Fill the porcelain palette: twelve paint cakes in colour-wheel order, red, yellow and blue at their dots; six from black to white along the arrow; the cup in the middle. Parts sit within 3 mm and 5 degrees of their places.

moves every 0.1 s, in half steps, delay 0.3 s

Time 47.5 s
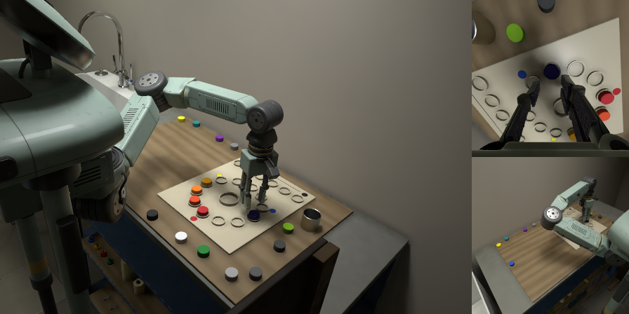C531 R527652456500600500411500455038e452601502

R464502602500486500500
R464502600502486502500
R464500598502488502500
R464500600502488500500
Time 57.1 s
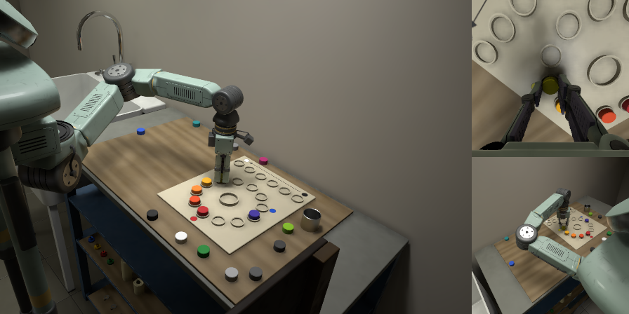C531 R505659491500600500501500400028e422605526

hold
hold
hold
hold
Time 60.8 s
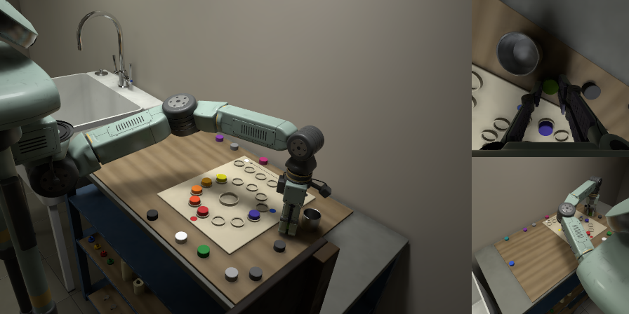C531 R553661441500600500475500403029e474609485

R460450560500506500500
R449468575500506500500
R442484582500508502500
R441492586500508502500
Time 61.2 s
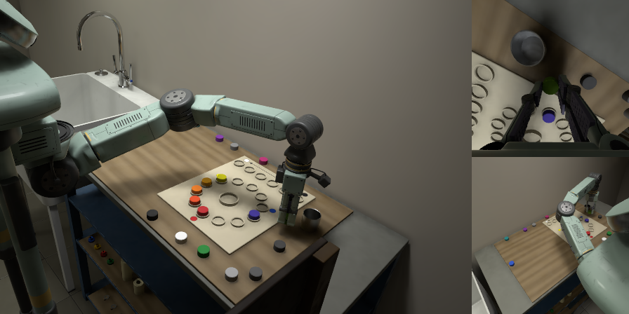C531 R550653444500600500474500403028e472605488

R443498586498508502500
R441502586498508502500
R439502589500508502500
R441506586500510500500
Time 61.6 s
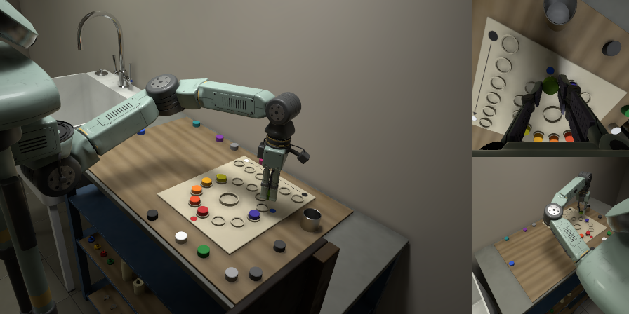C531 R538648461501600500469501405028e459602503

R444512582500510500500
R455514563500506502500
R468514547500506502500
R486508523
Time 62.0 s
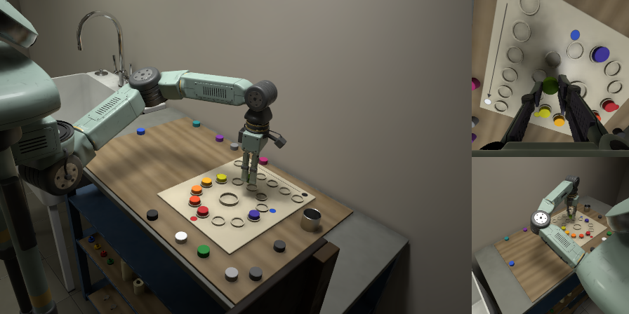C531 R525649481501600500463500407028e443603516

hold
R500500500
hold
R500502500
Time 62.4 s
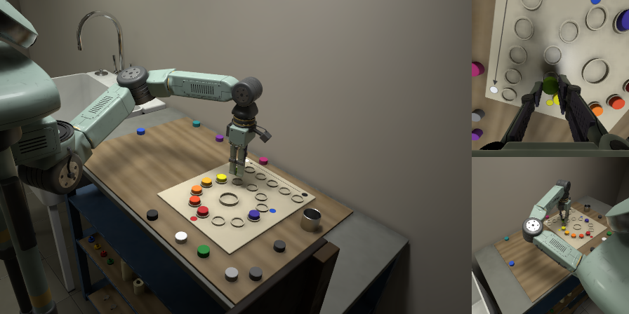C531 R518652491500600499459500409028e434605522

R502516498
R502530498
R502530498
R500522498
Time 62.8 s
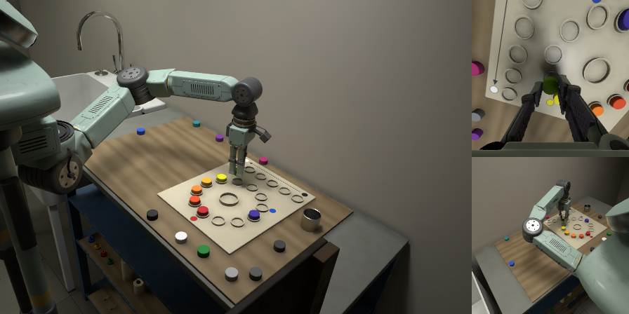C531 R518652491500600500459500409028e434605522

R500516500
R500512500
R500506500
hold
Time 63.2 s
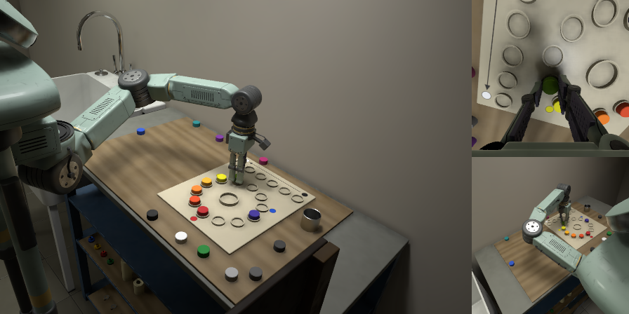C531 R518658490500600500459500409028e434608522

hold
R500500500500500500510
hold
hold
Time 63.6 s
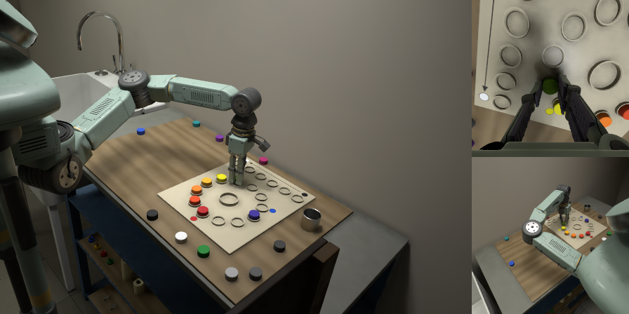C531 R518659491500600500459500409028e434608523

hold
hold
hold
R500474500
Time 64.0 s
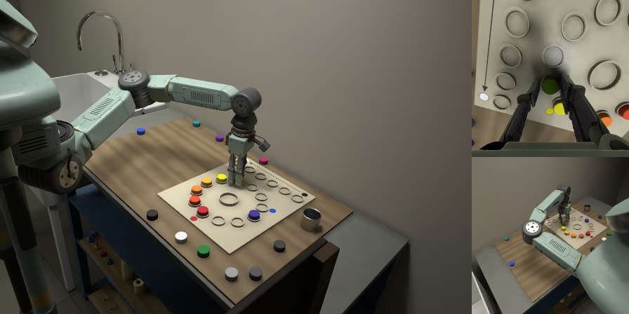C531 R518659491500600500459500409038e434608523

R499450492
R488456456500502500500
R478478417500504500504
R474492395500506500500
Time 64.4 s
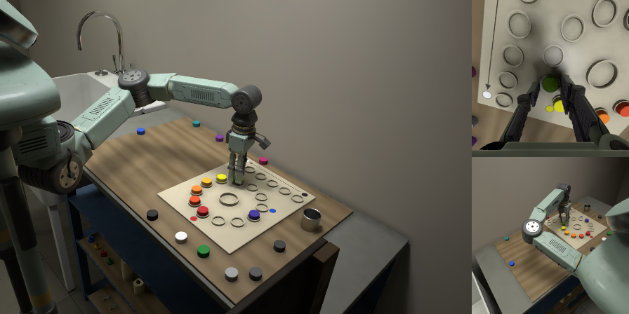C531 R518655491500600500459500409038e434607522

R472498393500506500500e525492483
R471500389500508502500
R471500387500508502500
R471500391498506500500
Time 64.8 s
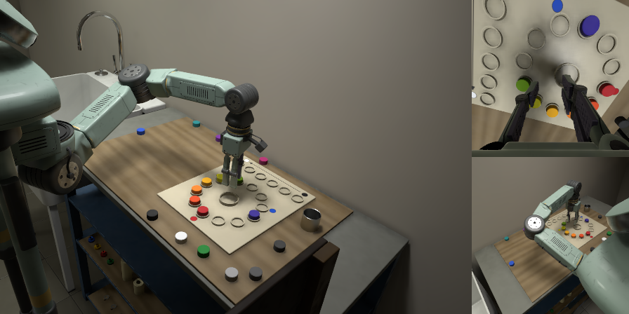C531 R514651473501600500456500410042e436603520

R471500391498506500500e552514472
R471500389498508500500e559518467
R473502389498508500500e557504457
R471504391500508500500
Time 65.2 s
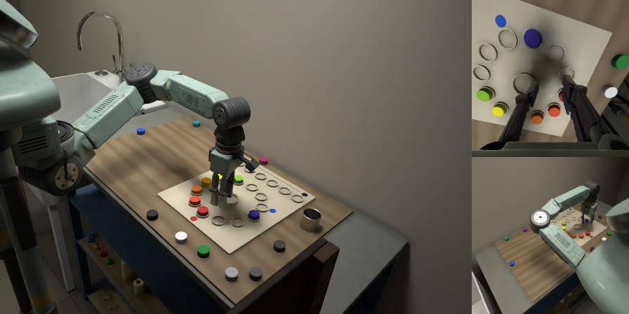C531 R507651448500600500451501413042e443600514

R472510395500508500500e557504447
R478514417498506500500e555526457
R485516442498504500500e541524468
R493510473
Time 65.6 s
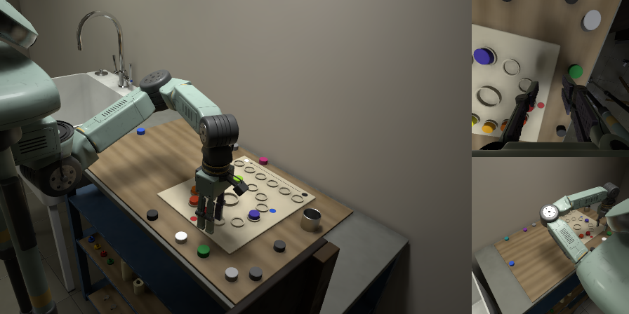C531 R501651425500600501446501416042e456600504

R499502492
hold
R500500500
R500504500
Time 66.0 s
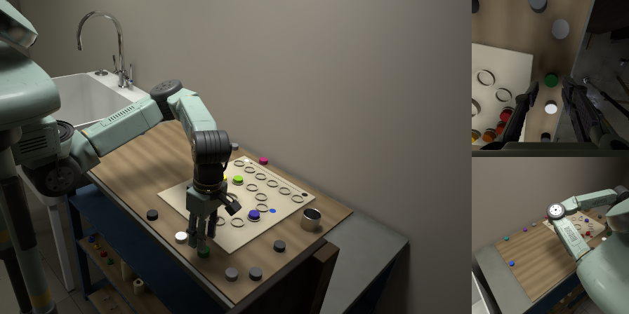C531 R498654414500600500444501417042e464604497

R500516500
R500528498
R500530498
R500524500500502500480
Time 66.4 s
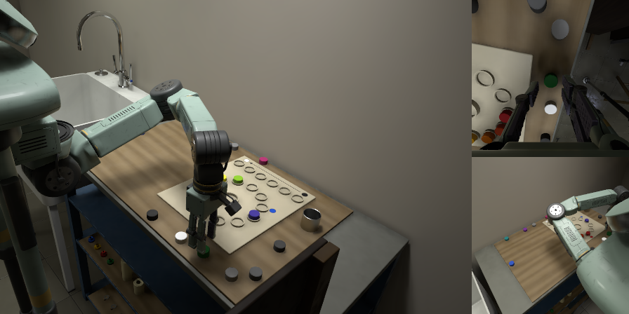C531 R498655414500600500444500417042e464604497

R500516500
R500510500500500500500
hold
hold
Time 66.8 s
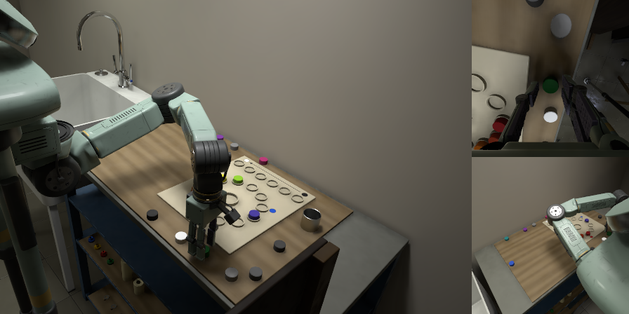C531 R498660414500600500443500418040e465606498

hold
hold
R503476506500500500492
R507452515
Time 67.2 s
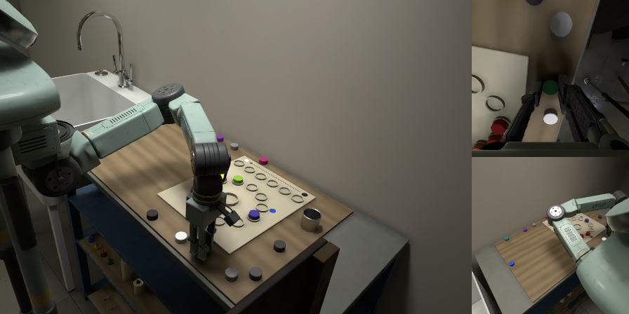C531 R498661413500600500443500418028e465607498

R518444543
R532450571500502500500
R539468590500504500500
R543488598
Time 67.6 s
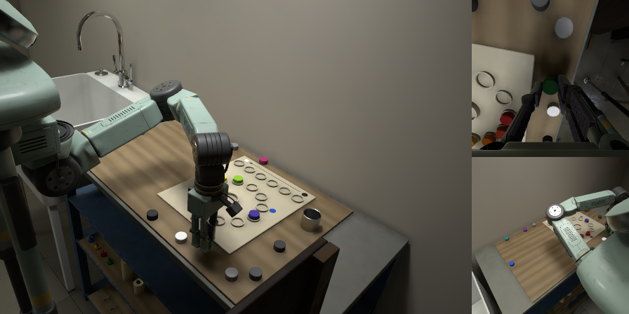C531 R499654416500600500443500418028e464605498

R545498599500504500500
R543500600e474524533
R546500601502504500500
R546500601
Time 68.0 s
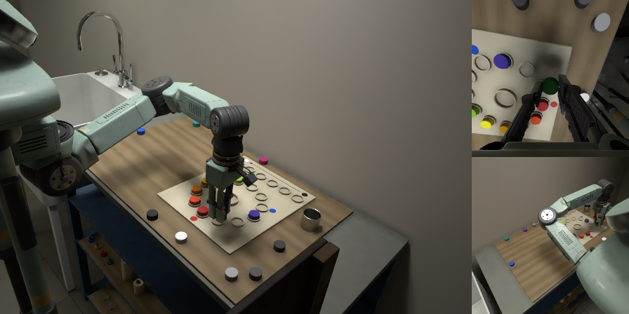C531 R508648436500600499442500419028e456605507

R543502600502504500500e475496517
R544502602e472484513
R545506599502504498500e481492510
R543512598
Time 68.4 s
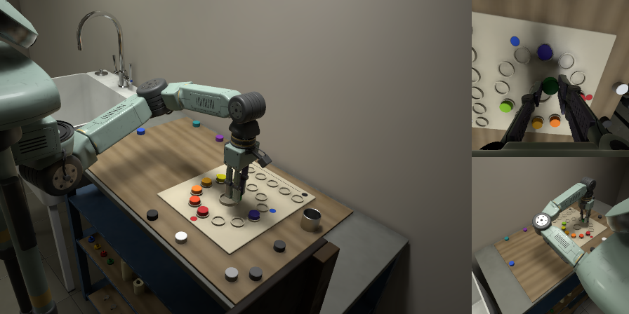C531 R518649458500600499439499420028e451610513

R535516579
R524514552500502500500
R513508526
R503504507
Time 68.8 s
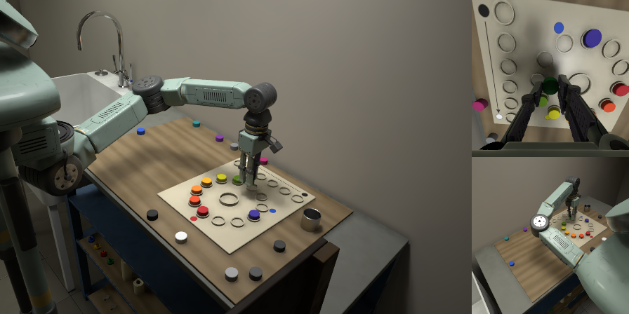C531 R527650480500600499438499422028e447609516

hold
hold
hold
hold
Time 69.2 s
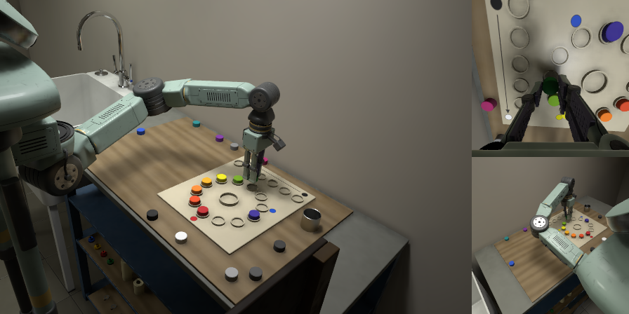C531 R529652485500600500437500423028e447611516

R502498498
hold
hold
hold
R500516498
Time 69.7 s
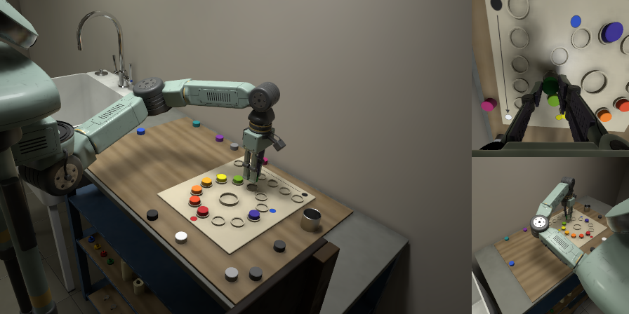C531 R529652484500600500437500423028e447611516

R502530498
R502532500
R500522500
R500516500
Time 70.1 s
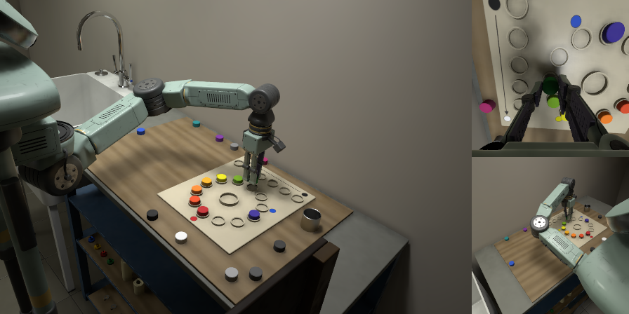C531 R529654484500600500437500423028e447611516

R500512500
hold
hold
R500502500500500500510
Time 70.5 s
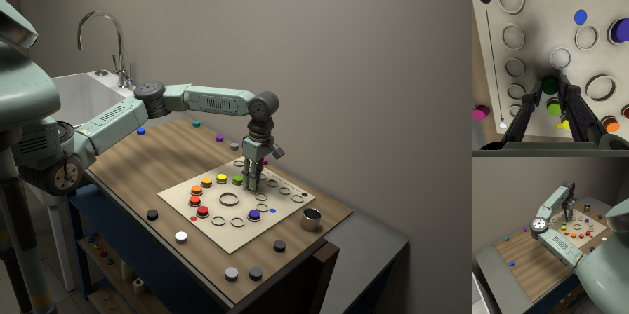C531 R530659484500600500437500422028e447614517

hold
hold
hold
hold
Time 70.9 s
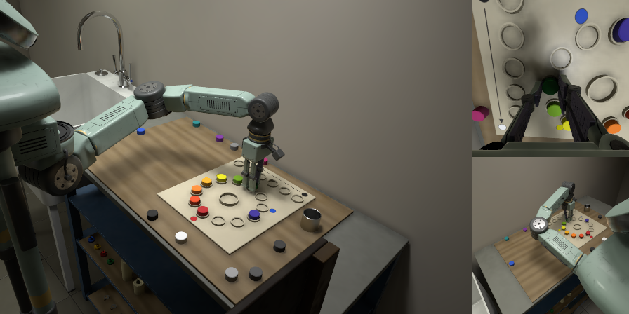C531 R530659484500600500437500422031e447614517

hold
R500476500
R497454507
R482456534502502500500
R466474566502502498504
